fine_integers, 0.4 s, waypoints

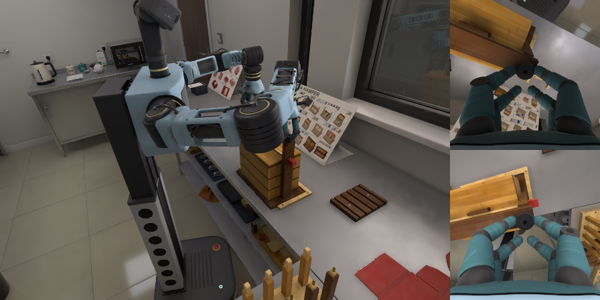R 441 -132 303, 0 0 -100, 13 -99 0, 25, tips 18 -20 131, 19 21 131, -19 11 129, -19 -11 129. L 390 115 303, 0 0 -100, -67 74 0, 25, tips 19 20 131, 19 -20 132, -19 -13 129, -19 12 129. Base. Camera 183 -857 753, 6 84 -54, 99 -12 -9
44121,-13245,30322,31318,2082,26,2458,1819,-2026,13115,1857,2051,13143,-1857,1101,12872,-1857,-1141,12892,39044,11525,30256,-11207,29297,33,2460,1862,2038,13138,1857,-2042,13164,-1857,-1337,12944,-1857,1247,12949,0,0,0

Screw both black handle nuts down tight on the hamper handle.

45335,-14809,30322,25206,18725,33,3132,1817,-2387,13104,1857,2390,13129,-1857,2121,13024,-1857,-2161,13044,37085,11973,30256,-25377,18471,79,3300,1862,2491,13135,1857,-2488,13162,-1857,-2170,13044,-1857,2179,13050,3,-11,1
